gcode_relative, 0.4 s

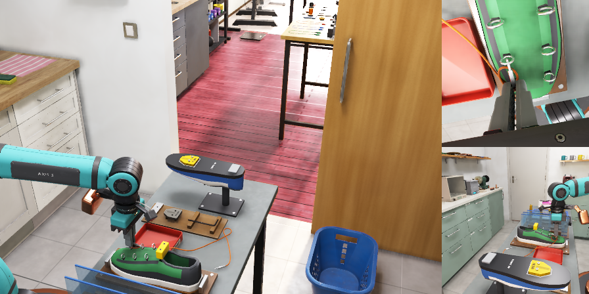R 392 203 948, -5 -1 -100, 18 -98 0, 4. Camera 1139 -560 1851, -44 75 -50, 86 50 0

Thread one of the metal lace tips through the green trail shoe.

G91 G1 X13.1 Y2.4 Z-0.7 A0.0 B0.0 C0.0 S0.0
